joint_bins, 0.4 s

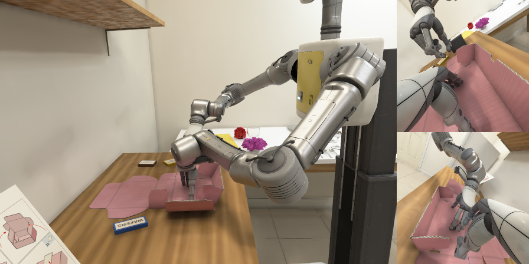R joints 44 54 -62 123 58 -44 6, 538 -75 99, 6 14 -99, 35 92 16, 17, tips 16 27 122, 17 75 124, 7 47 80, -11 43 71. L joints 42 38 -56 105 72 -58 -25, 555 44 16, -2 -4 -100, -8 100 -4, 104, tips 9 10 133, 25 -113 135, 6 -111 135, -11 -114 131. Torso joints 794. Base. Camera 526 1009 489, 0 -97 -25, -100 2 -5

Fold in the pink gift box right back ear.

128 133 135 93 142 143 121 51 127 126 127 128 130 128 128 128 128 128 128 128 128 128 128 128 128 128 128 223 128 128 128 128 128 128 128 126 128 128 128 128 128 128 128 128
